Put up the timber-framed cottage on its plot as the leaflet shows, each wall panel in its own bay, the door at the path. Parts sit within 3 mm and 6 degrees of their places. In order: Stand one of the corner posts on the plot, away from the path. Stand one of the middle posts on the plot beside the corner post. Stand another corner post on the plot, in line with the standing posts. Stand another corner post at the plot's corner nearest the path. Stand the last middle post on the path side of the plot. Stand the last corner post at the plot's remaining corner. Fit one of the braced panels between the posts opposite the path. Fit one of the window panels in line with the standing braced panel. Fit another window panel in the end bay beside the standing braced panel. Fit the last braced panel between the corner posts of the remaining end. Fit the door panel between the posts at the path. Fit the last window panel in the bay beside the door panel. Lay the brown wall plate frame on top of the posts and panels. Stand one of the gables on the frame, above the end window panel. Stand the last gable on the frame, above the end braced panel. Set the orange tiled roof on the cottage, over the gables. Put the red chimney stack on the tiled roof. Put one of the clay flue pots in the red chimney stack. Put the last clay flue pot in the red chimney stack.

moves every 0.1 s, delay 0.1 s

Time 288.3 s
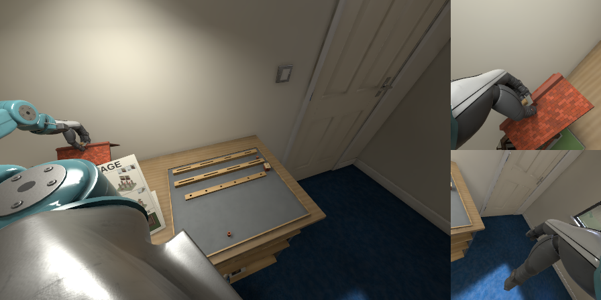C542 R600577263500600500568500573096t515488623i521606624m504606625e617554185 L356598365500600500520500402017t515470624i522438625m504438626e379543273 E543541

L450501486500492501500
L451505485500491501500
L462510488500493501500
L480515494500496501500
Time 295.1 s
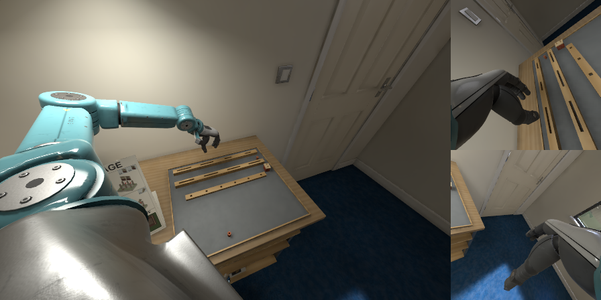C542 R600578263500600500568500573096t515488623i521606624m504606625e617554185 L484619386493600506426499433040t515481625i522426626m504426626e409545330 E543541

L555510499501514500500e542501523
L555510499502514500500
L555511497502513500500
L555511497501513500500
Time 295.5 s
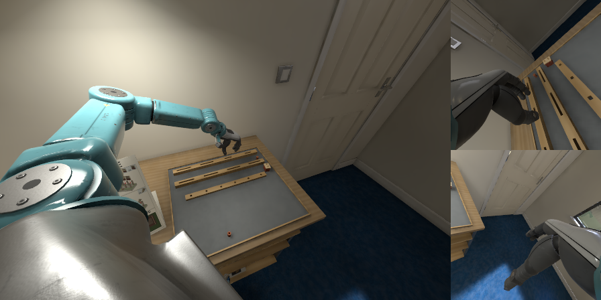C542 R600578263500600500568500573096t515488623i521606624m504606625e617554185 L507623386494599509413500450040t515481625i522426626m504426626e427546339 E543541

L555511497501513500500
L555512497501513500500
L555513496502512500500
L554514496502512500500
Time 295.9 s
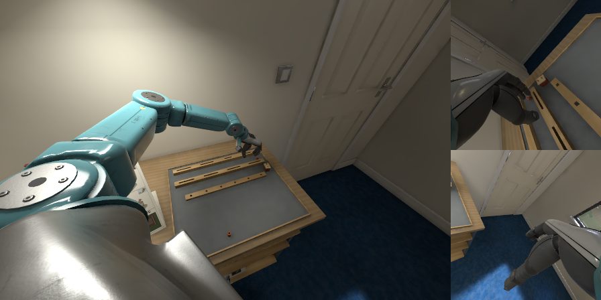C542 R600577263500600500568500573096t515488623i521606624m504606625e617554185 L531628384496599511406499467040t515481625i522426626m504426626e448550344 E543541

L552515496502512500500
L541517497501509499500
L524519498501505499500
L509515499
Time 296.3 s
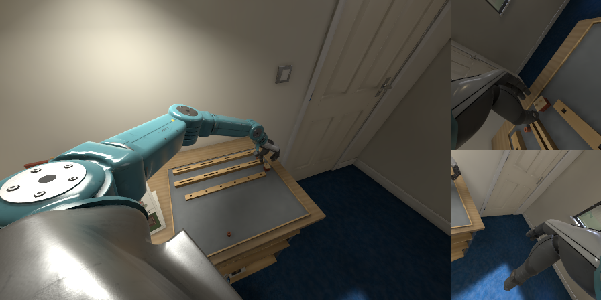C542 R600578263500600500568500573096t515488623i521606624m504606625e617554185 L551635383498599513402500482040t515481625i522426626m504426626e469559341 E543541

L502507500
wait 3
L500500500
hold
hold
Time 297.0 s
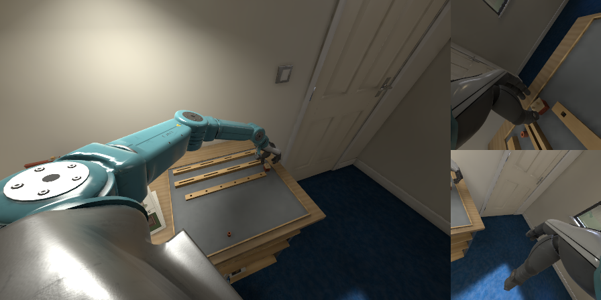C542 R600578263500600500568500573096t515488623i521606624m504606625e617554185 L552638383498599514402501482040t515481625i522426626m504426626e473562340 E543541

L500506501
L501512501
L501517501
L500518501
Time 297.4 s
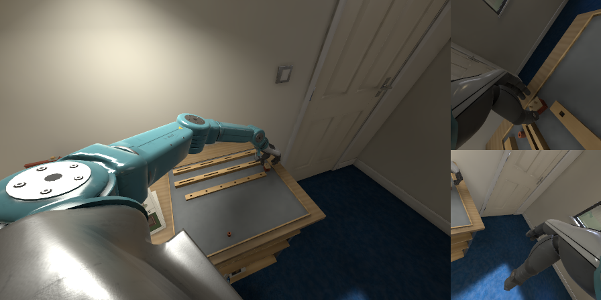C542 R600578263500600500568500573096t515488623i521606624m504606625e617554185 L552641383498599513402501482040t515481625i522426626m504426626e474564339 E543541

L500517500
L500514500
hold
L500502500
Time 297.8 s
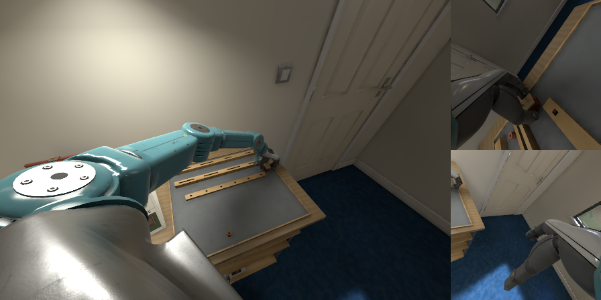C542 R600578263500600500568500573096t515488623i521606624m504606625e617554185 L552648383498599513402500482040t515481625i522426626m504426626e477569336 E543541

hold
hold
Lt500495500i500504500m500504500
Lt500493500i500506500m500506500
hold
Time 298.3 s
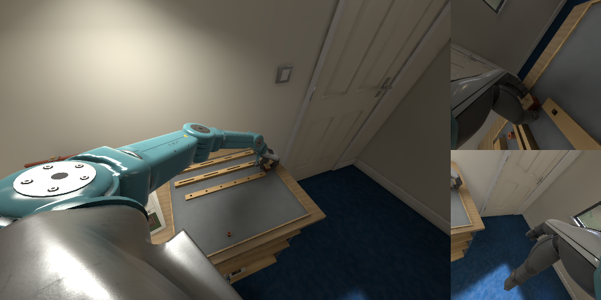C542 R600578263500600500568500573096t515488623i521606624m504606625e617554185 L552648383498599514402501482037t515479625i522427626m504428626e478570335 E543541

Lt500494500i500506500m500506500
Lt500495500i500506500m500506500
Lt500495500i500506500m500506500
Lt500495500i500506500m500506500
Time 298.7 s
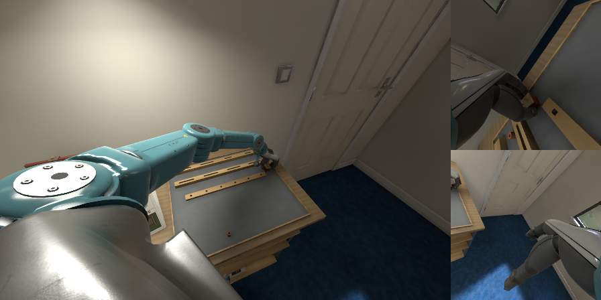C542 R600578263500600500568500573096t515488623i521606624m504606625e617554185 L552648383498599514402501482022t515472625i522435626m504435626e478570335 E543541

Lt500500499i500506500m500506500
Lt500496499i499503499m500502499
Lt501490497i499505498m500502498
Lt502484496i499506497m500502498
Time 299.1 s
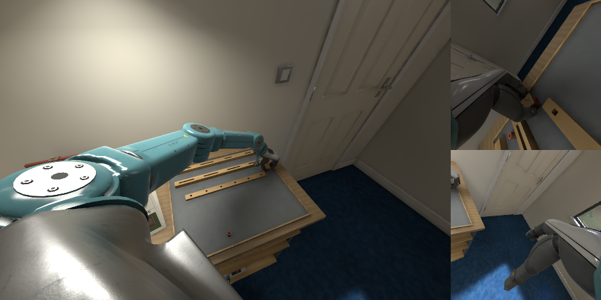C542 R600578263500600500568500573096t515488623i521606624m504606625e617554185 L552648383498599514402501482019t515473625i521439626m504439626e478570335 E543541

Li500507497
Lt501486496i500509497m501505498
L500497500
L500493500
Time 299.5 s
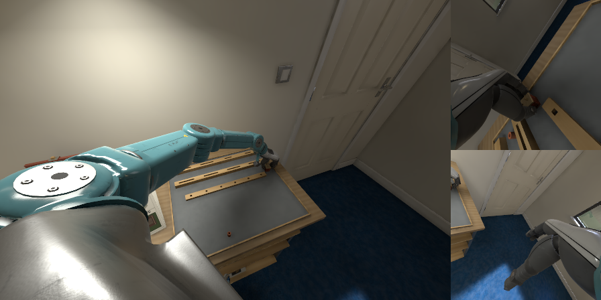C542 R600578263500600500568500573096t515488623i521606624m504606625e617554185 L552648383498599513402501482017t515470624i521438625m504438626e477570335 E543541

L500487501e496487506
L497482500
L482479501
L463479501
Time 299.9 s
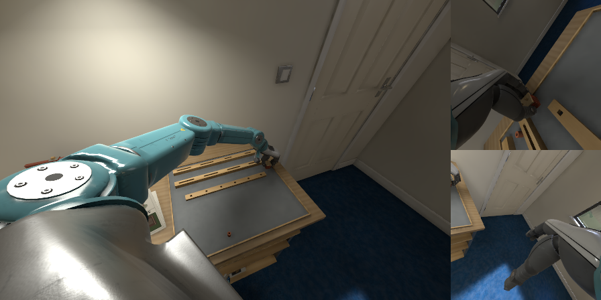C542 R600578263500600500568500573096t515488623i521606624m504606625e617554185 L551642383498599514402501482017t515470624i522438625m505438626e475565338 E543541

L451480501499499501500
L446483500
L445484500499498500500
L444485501500496500500
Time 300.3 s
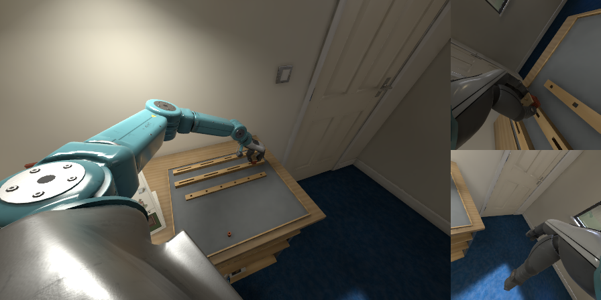C542 R600578263500600500568500573096t515488623i521606624m504606625e617554185 L531634383497599514402500481017t515470624i522438625m505438626e454556343 E543541

L444485501500495500500e450483494
L444486501499495500500
L445486500499494500500
L444487500499493500500
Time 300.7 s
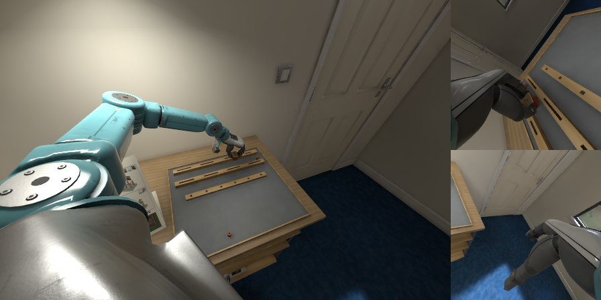C542 R600578263500600500568500573096t515488623i521606624m504606625e617554185 L507628384497599513404500474017t515470624i522438625m505438626e431550341 E543541

L445487501499492500500
L445487501500491501500
L445487500500490501500
L444487499500489500500
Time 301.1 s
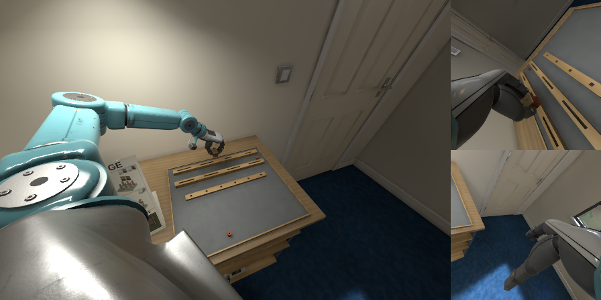C542 R600578263500600500568500573096t515488623i521606624m504606625e617554185 L483622384495599513408500462017t515470624i522438625m505438626e412546332 E543541

L444488499499489500500
L444488499499488501500
L445488499500487501500
L445488498500487500500e474498467
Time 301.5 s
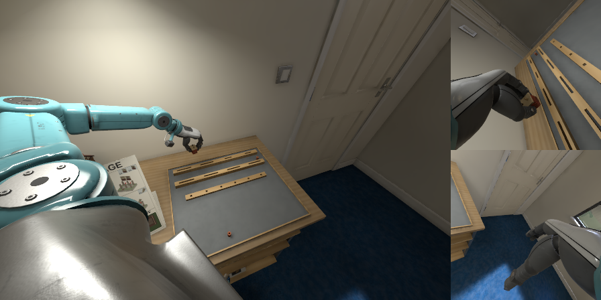C542 R600578263500600500568500573096t515488623i521606624m504606625e617554185 L459616384493599512416500446017t515470624i522438625m505438626e398543319 E543541

L445488497500487500500
L445489496499486500500
L444489496499485501500
L444488496500484500500
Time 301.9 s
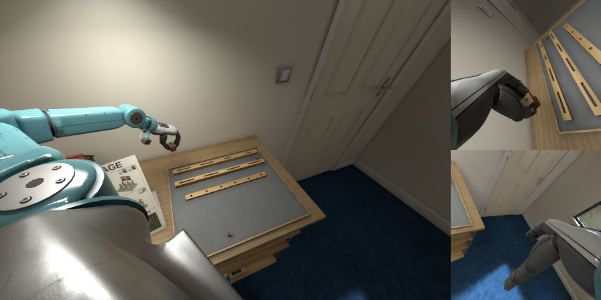C542 R600578263500600500568500573096t515488623i521606624m504606625e617554185 L435611382491599509428500430017t515470624i522438625m505438626e388541305 E543541

L445489495500484500500
L445489494500484501500e490498472
L445489493500484501500
L445489493500483500500
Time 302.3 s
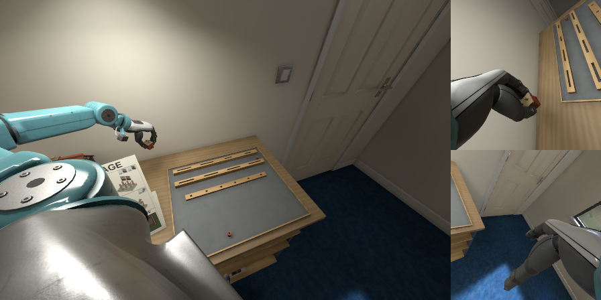C542 R600578263500600500568500573096t515488623i521606624m504606625e617554185 L411606380489599507447500415017t515470624i522438625m505438626e383540292 E543541

L445489492500483500500
L445490490500483500500
L445490489500483501500
L445490489500482501500e498497484
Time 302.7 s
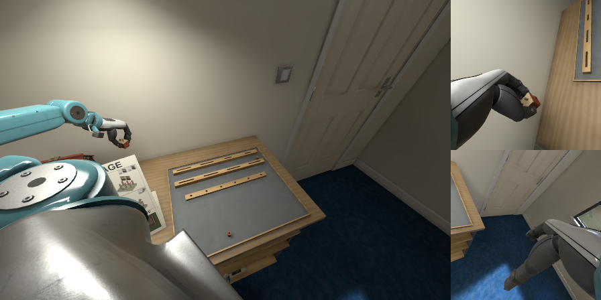C542 R600578263500600500568500573096t515488623i521606624m504606625e617554185 L387602376488599504470500405017t515470624i522438625m505438626e380538283 E543541

L445490488500482500500e498499487
L446490487500482500500e498498491
L446490486500482501500e499497492
L446491485500482501500e500497494
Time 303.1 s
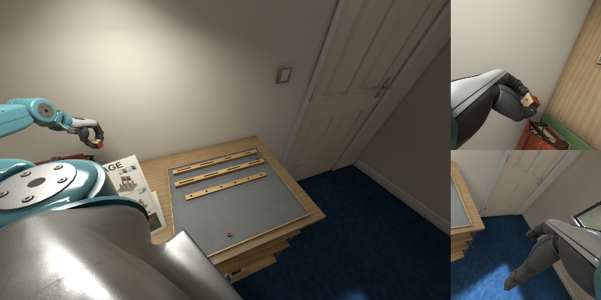C542 R600578263500600500568500573096t515488623i521606624m504606625e617554185 L364598370487599500496500400017t515470624i522438625m505438626e379537277 E543541

L446492483499482500500
L447493482500483500500
L448495482500483501500
L452498482500484501500
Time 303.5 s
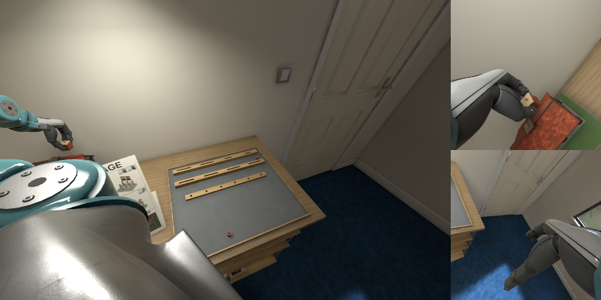C542 R600578263500600500568500573096t515488623i521606624m504606625e617554185 L341594363488599497522500402017t515470624i522438625m505438626e379537275 E543541

L468505488500489501500
L485512494500495501500
L495510499
hold
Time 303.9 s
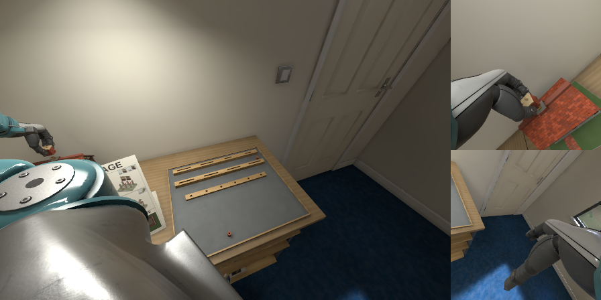C542 R600578263500600500568500573096t515488623i521606624m504606625e617554185 L329597358488599495535500406017t515470624i522438625m505438626e379538277 E543541

hold
hold
hold
L500502499501500500500
L500504498502500500500
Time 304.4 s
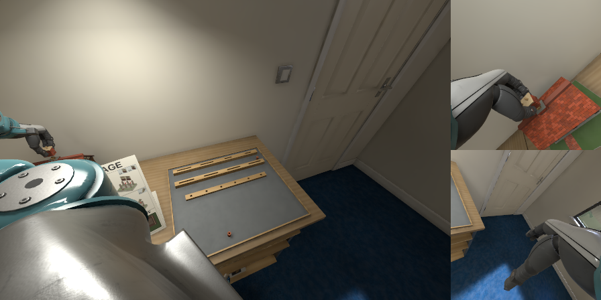C542 R600578263500600500568500573096t515488623i521606624m504606625e617554185 L329598358487599495535500406017t515470624i522438625m505438626e379539277 E543541

L499507498
L499509499
L500510500
L500509500
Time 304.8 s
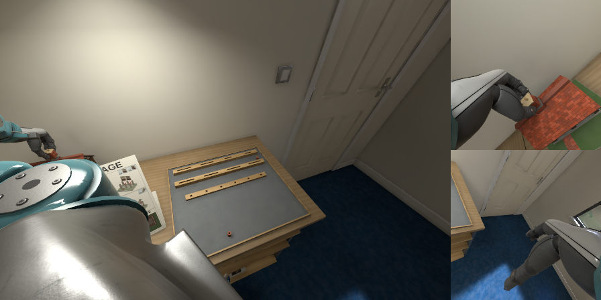C542 R600578263500600500568500573096t515488623i521606624m504606625e617554185 L329601358487599497535501406017t515470624i522438625m505438626e379541276 E543541

L500505500
hold
hold
L500501500
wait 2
Lt501493498i500504499m500503499
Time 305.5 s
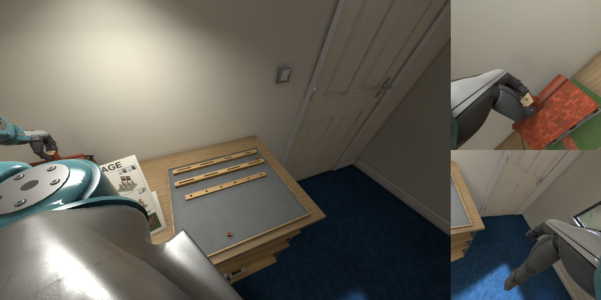C542 R600578263500600500568500573096t515488623i521606624m504606625e617554185 L329603358487599497535501406018t515471624i522438625m505438626e379542276 E543541

Lt500501500i500501500m500501500
Li500499500m500499500
Lt500501500i500498500m500498500
Lt500501500i500497500m500497500
Lt500503500i500497500m500497500
Lt500509500i500491500m500491500
Li500491500m500491500
Lt500506500
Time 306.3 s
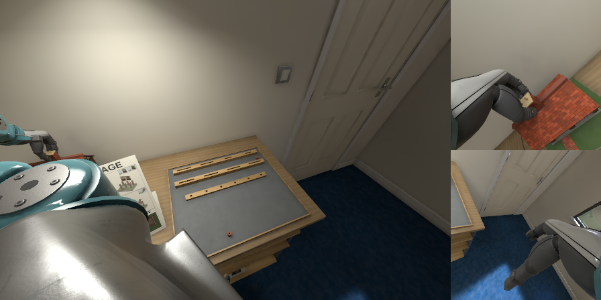C542 R600578263500600500568500573096t515488623i521606624m504606625e617554185 L329603358487599497535501406027t515475624i522433625m504433626e379542276 E543541

Li499497500
hold
hold
L500494500
